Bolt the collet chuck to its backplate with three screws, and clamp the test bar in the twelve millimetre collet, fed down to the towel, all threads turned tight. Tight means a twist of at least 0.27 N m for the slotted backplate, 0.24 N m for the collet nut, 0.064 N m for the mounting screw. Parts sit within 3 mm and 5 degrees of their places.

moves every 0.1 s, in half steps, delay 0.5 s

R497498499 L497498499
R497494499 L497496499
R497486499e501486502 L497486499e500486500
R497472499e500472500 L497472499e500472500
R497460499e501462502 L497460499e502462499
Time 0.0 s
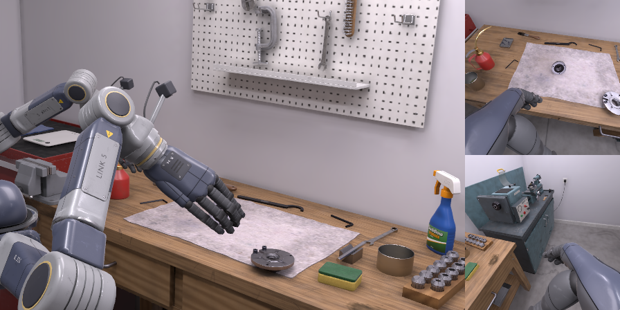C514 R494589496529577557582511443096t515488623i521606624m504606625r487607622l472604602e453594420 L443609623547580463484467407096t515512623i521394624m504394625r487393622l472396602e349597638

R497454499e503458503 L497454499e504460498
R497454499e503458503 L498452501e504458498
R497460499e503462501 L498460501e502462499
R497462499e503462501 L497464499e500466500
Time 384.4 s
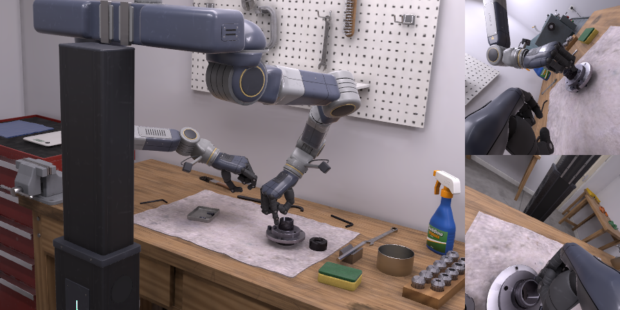C514 R538654651500600500421500439000t521544580i517548625m506543574r490540566l478539560e565556608 L517646688549586513419540543008t518470606i518436608m506456574r490460566l479461560e400605668

R498508496
R498514496
R498512496
R499508498
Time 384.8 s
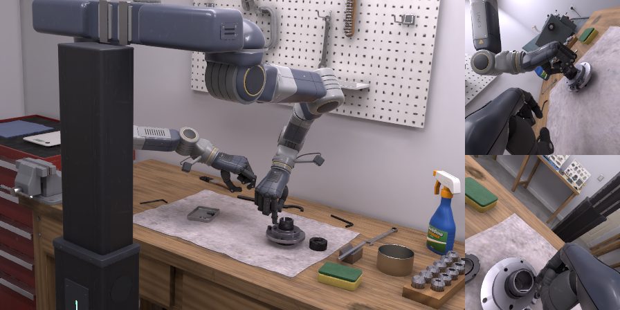C514 R536654651500600500449500414000t521544580i517548625m506543574r490540566l478539560e557557618 L517646688549586513419540543008t518470606i518436608m506456574r490460566l479461560e400605668

R500514496
R502516495503508501500i500502501e507524486
R507518495502548499500e528530458
R510516494502592499500i499505502
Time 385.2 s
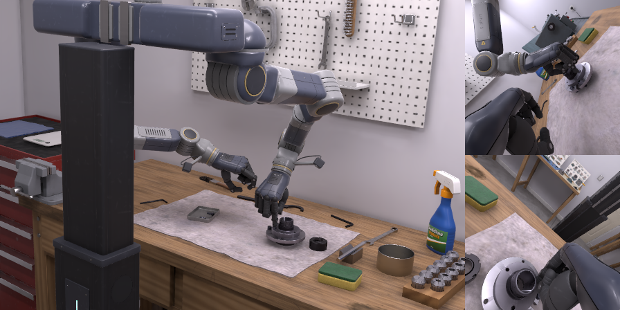C514 R536655651500600499449500414000t521544580i517547624m506543574r490540566l478539560e556558618 L517646688549586513419540543008t518470606i518436608m506456574r490460566l479461560e400605668

R511516491502612499500i499504502
R510516492500616500500i499506502
R510516492500618500500i499507502
R507516491500618500500i499506502
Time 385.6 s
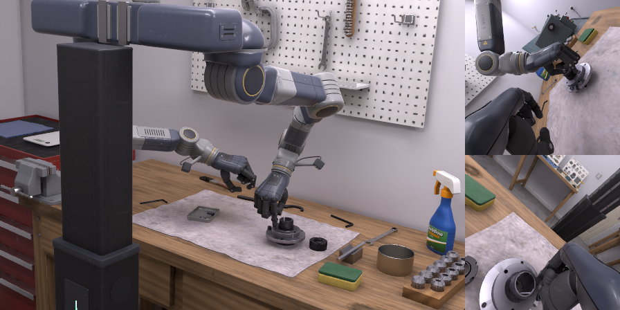C514 R536656650500600500443500418000t521544580i518544623m506543574r490540566l478539560e557559617 L517646688549586513419540543008t518470606i518436608m506456574r490460566l479461560e400605668

R504516490500618500500
R503516490500616500500i499506502
R503516490500606500500i499507502
R498516490498598501500i499508502
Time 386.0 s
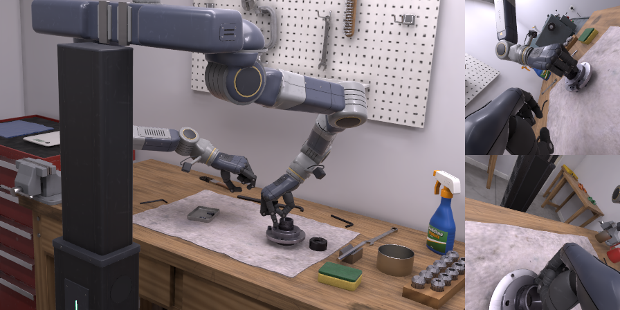C514 R537656650500600500401500487000t521544580i518544623m506543574r490540566l478539560e569561599 L517646688549586513419540543008t518470606i518436608m506456574r490460566l479461560e400605668

R496516491499582503500
R499514492501556502500e491470547
R499514492498540501500e496502517
R498514490497536499500e499514507
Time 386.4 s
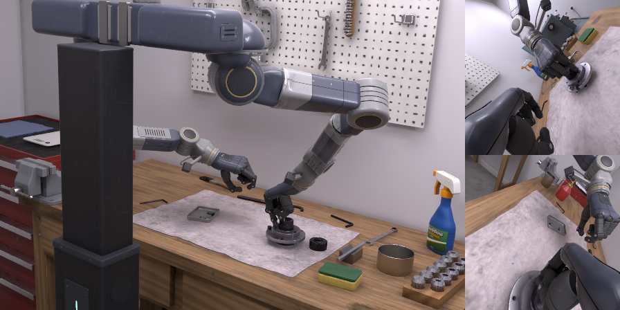C514 R537656650500600500426500568000t521544580i518545624m506543574r490540566l478539560e576557579 L517646688549586513419540543008t518470606i518436608m506456574r490460566l479461560e400605668

R498514490497536499500i498509503e499522503
R497514493498536501500i498510503e499530498
R498516494498540501500i498510503e501540491
R496516495500566500500i498511503e500576474
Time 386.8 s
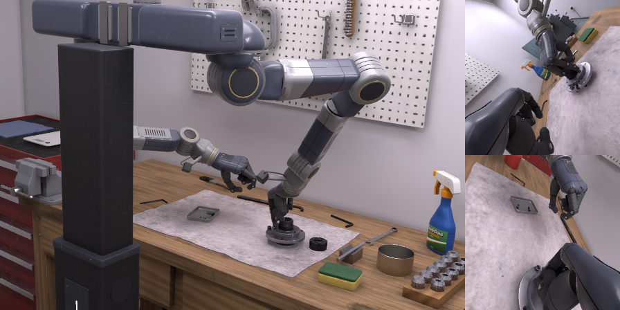C514 R537656650499600501471499596000t521543580i518544623m506543574r490540566l478539560e576543587 L517646688549586513419540543008t518470606i518436608m506456574r490460566l479461560e400606669

R496516495498598501500i498512503e491608478
R495514493496612502500i498513504e475618502
R493514494498610501500e461614520
R495502493498574501500i498513503e471570518
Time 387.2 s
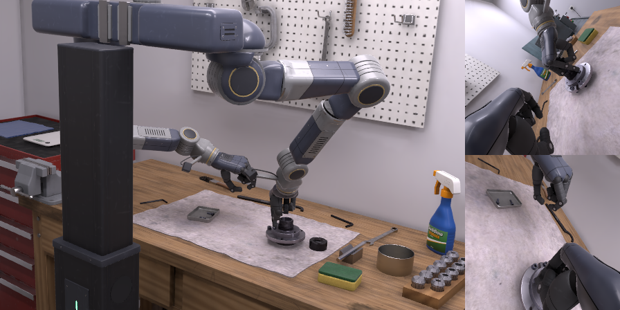C514 R537656649500600501498499600000t521544580i518546624m506543574r490540566l478539560e576545587 L517646688549586513419540543008t518470606i518436608m506456574r490460566l479461560e400605668

R498490494498524501500i498513503
R504488498500462500500
R504492498502412499500i499505501e534408478
R504496494500392500500i501497499e530382490
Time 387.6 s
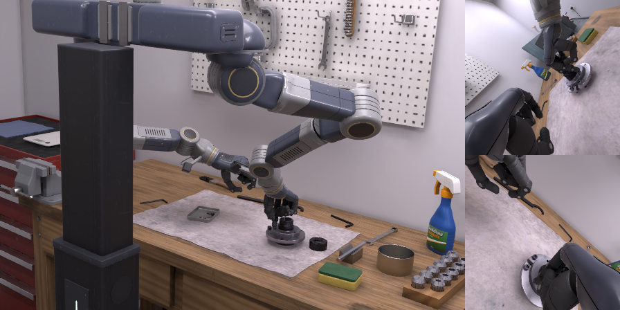C514 R537656649500600501572499570000t521544580i517546624m506543574r490540566l478539560e572569586 L517645688549586513419540543008t518470606i518436608m506456574r490460566l479461560e400605669

R501498493500388500500i501495499e518392497
R501498497500386500500i500497499
R502498499500384500500
R503498501500384500500
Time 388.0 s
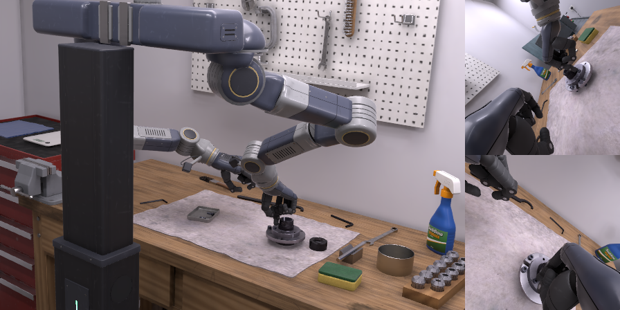C514 R537654649500600500564500577000t521544580i516554626m506543574r490540566l478539560e572568585 L517646689549586513419540543008t518470606i518436608m506456574r490460566l479461560e400605669

R503498501498384501500
R501498502501384502500e491522532 Le503500501
R499498503501384502500e491560525
R500500500497384499500e482568540
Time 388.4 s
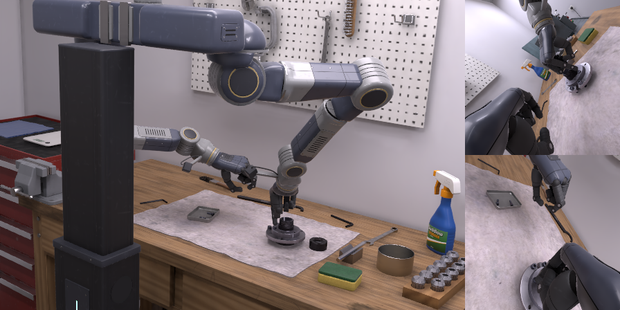C514 R537654649501600500483500599000t521544580i517548625m506543574r490540566l478539560e576546584 L517646688549586513419540543008t518470606i518436608m506456574r490460566l479461560e400605669

R501500502497384499500
R497500503500384500500e455542585
R493500505500384500500
R491498504499384498500
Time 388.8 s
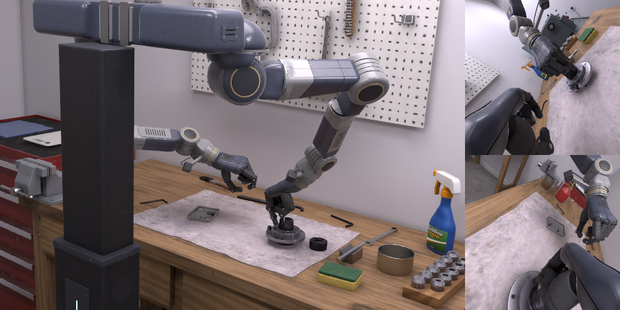C514 R538654650500600501413499550000t521544580i517548625m506543574r490540566l478539560e575544589 L517646688549586513419540543008t518470606i518436608m506456574r490460566l479461560e400605668

R489496505499388498500e437510579
R492498501497424499500e458516545
R496500500498470501500
R499500498500494500500
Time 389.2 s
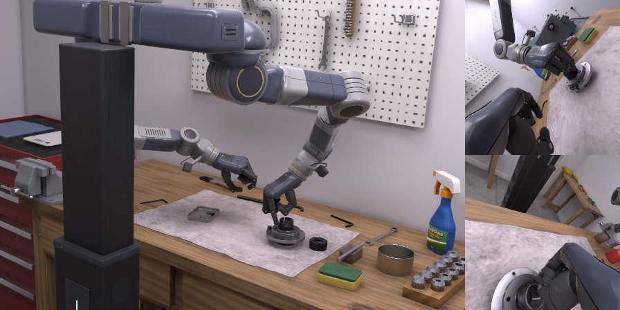C514 R538654650500600501407500465000t521544580i517548625m506543574r490540566l478539560e569555601 L518646688549586513419540543008t518470606i518436608m506456574r490460566l479461560e400605668

hold
hold
R497504499
R498510501
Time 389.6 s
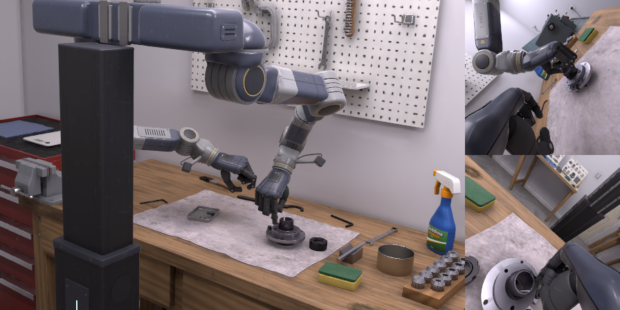C514 R536654651500600500448500414000t521544580i517548625m506543574r490540566l478539560e558558616 L517646688549586513419540543008t518470606i518436608m506456574r490460566l479461560e400605668

R500512500
R499510498501500497500i500498500
R500514496
R501516493502502499500
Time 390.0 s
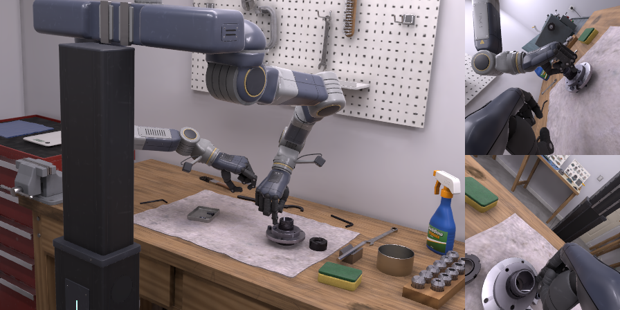C514 R537654651500600500449500414000t521544580i517548625m506543574r490540566l478539560e557558617 L517646688549586513419540543008t518470606i518436608m506456574r490460566l479461560e400605668

R505516491500540500500i500502501
R510516492500586500500i500502501
R511516491502610499500
R511516491502616499500i499505502
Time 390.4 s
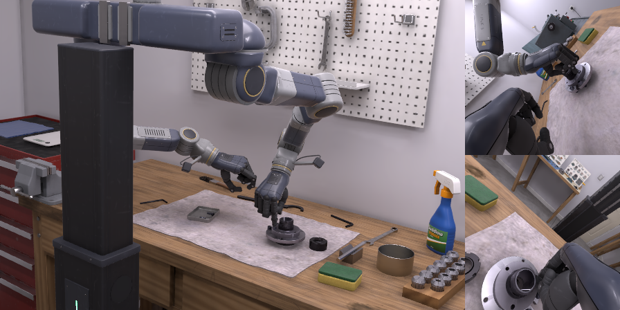C514 R536655651501600500449500414000t521544580i517547624m506543574r490540566l478539560e557559617 L517646688549586513419540543008t518470606i518436608m506456574r490460566l479461560e400605668

R511516489500618500500
R507514491500618500500i499506502
R504516490500616500500i499507502
R504516490500616500500
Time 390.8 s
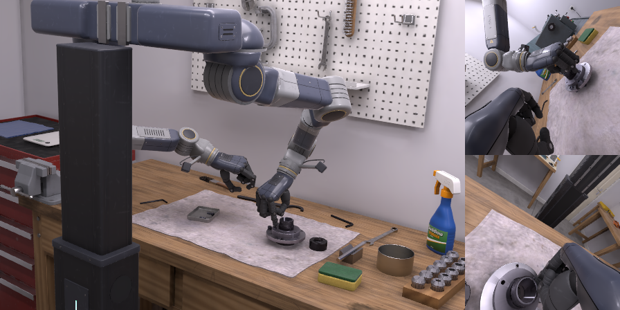C514 R536656651501600500418500442000t521544580i518543623m506543574r490540566l478539560e562560611 L517646688550586513419540543008t518470606i518436608m506456574r490460566l479461560e400605669

R502514488500610500500i498509503
R498514490500602500500i498510503
R496514491499584503500i499507502
R497514493501558502500i499508503e490468549
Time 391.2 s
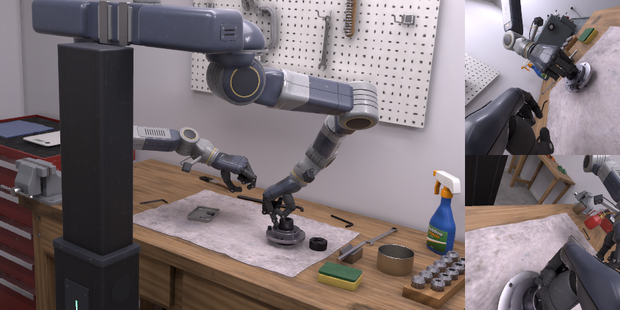C514 R537656650501600500404501527000t521543580i518544623m506543574r490540566l478539560e573560589 L517646688549586513419540543008t518470606i518436608m506456574r490460566l479461560e400605669

R497514493500538500500e495500519
R496514491498530501500i498509503e499512507
R495514489498528501500i498508503e498518505
R496514491498528501500e499514507
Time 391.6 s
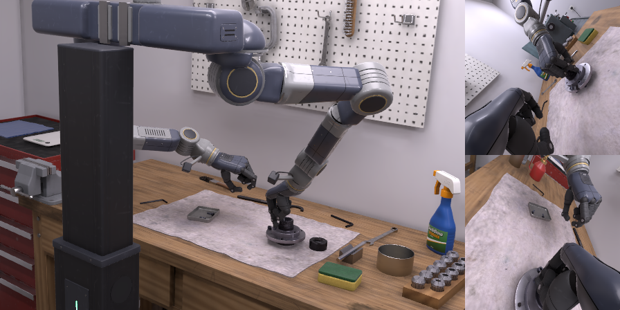C514 R538656650500600500452500588000t521544580i518546624m506543574r490540566l478539560e577549582 L517646688549586513419540543008t518470606i518436608m506456574r490460566l479461560e400605669

R497514493498528501500i498510503e500522500
R495514493498530501500i498509503e500530496
R495514493498546501500e501554482
R494516496499580503500i498509503e499596466
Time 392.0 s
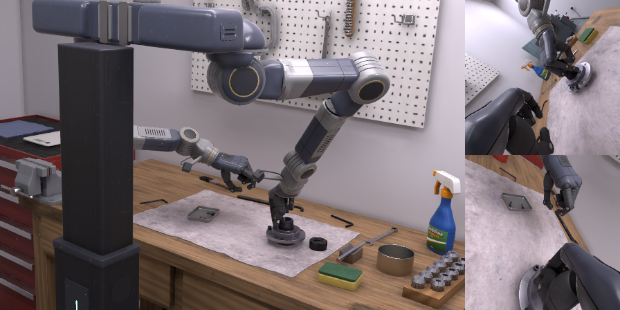C514 R538656650500600501480499598000t521544580i518545623m506543574r490540566l478539560e575543588 L517646688549586513419540543008t518470606i518436608m506456574r490460566l479461560e400605669

R493514494499606503500
R493514492496616502500i498511503e465624510
R491508495496596502500i498513503e462596524
R493494494498548501500
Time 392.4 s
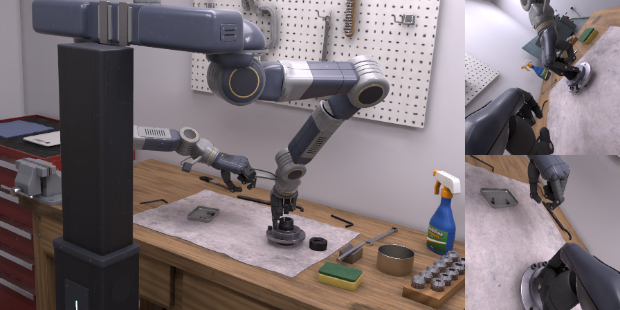C514 R538656650500600501503499600000t521544580i518546624m506543574r490540566l478539560e575546588 L517646688549586513419540543008t518470606i518436608m506456574r490460566l479461560e400605669

R498486496500492500500i498512503
R504488500500434500500e528432480
R503496497500398500500i500498499e535406469
R501498493500390500500i501493498
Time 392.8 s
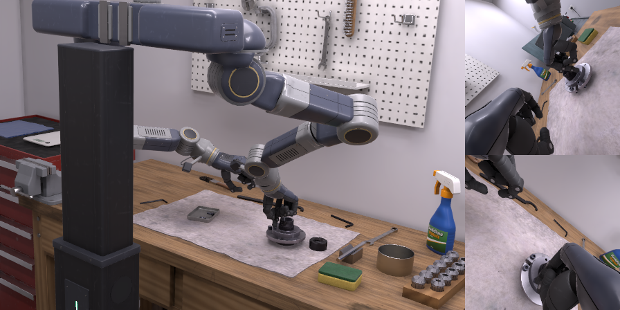C514 R537656649499600500576500565000t521544580i517547624m506543574r490540566l478539560e571571586 L517646688549586513419540543008t518470606i518436608m506456574r490460566l479461560e400605669

R502498495500388500500i501494498
R502498499501386502500
R501498502501384502500
R502498504501384502500i500502501
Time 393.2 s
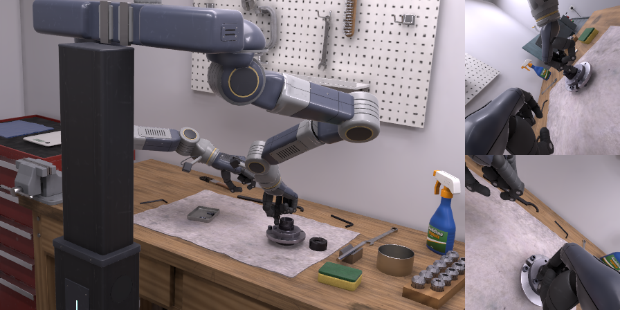C514 R537654649500600499555501583000t521544580i516556627m506543574r490540566l478539560e573565584 L517646689549586513419540543008t518470606i518436608m506456574r490460566l479461560e400605669

R499498503501384502500i500502501e487494546
R499498503500382500500e489536532 Le500500500
R498498501500382500500e489568526
R500500500497386499500e479578539
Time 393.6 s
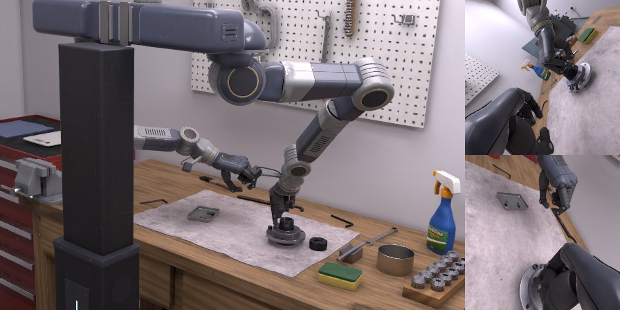C514 R538654649500600499473501596000t521544580i518546624m506543574r490540566l478539560e577546583 L517646688549586513419540543008t518470606i518436608m506456574r490460566l479461560e400605669

R501502502497386499500
R495502504499384498500
R490498506500384500500e440522591
R487498505498384501500e436522582
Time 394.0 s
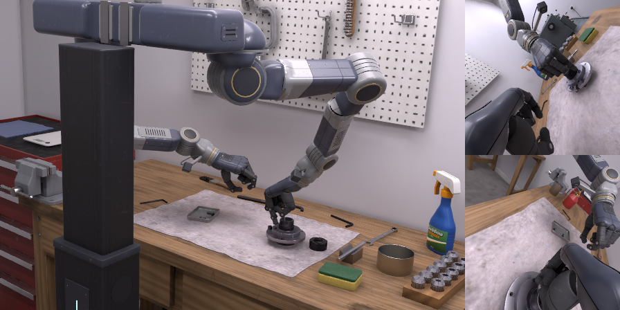C514 R538654650500600500408500539000t521544580i518547624m506543574r490540566l478539560e574544591 L517646688549586513419540543008t518470606i518436608m506456574r490460566l479461560e400605669

R488498503500404500500e446510565
R494500500499448498500e469504534
R497500499499484498500
R498500496
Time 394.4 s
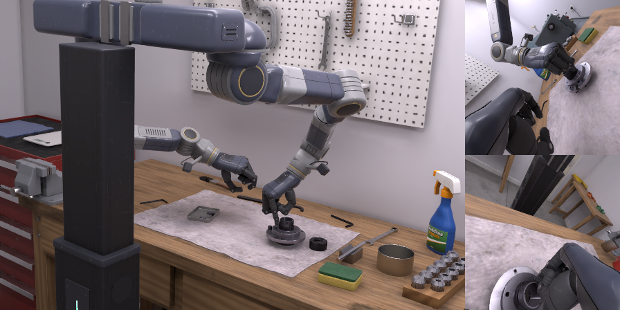C514 R538654651501600501417501445000t521544580i518548625m506543574r490540566l478539560e564556609 L518646688549586513419540543008t518470606i518436608m506456574r490460566l479461560e400605668

hold
R499502498
R497508499
R495512498501500502500
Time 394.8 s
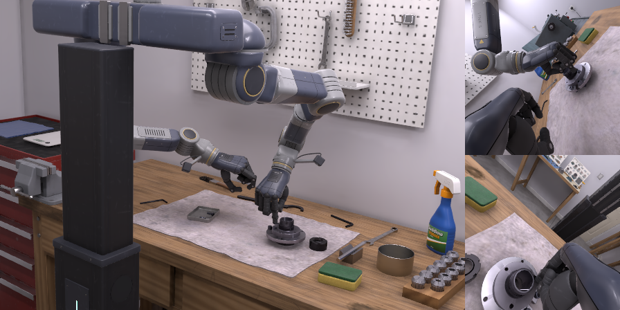C514 R537654652501600500449501414000t521544580i518548625m506543574r490540566l478539560e557557617 L517646688549586513419540543008t518470606i518436608m506456574r490460566l479461560e400605669

R497512497
R501510497
R502514495500500500500
R503516492500518500500i499503501
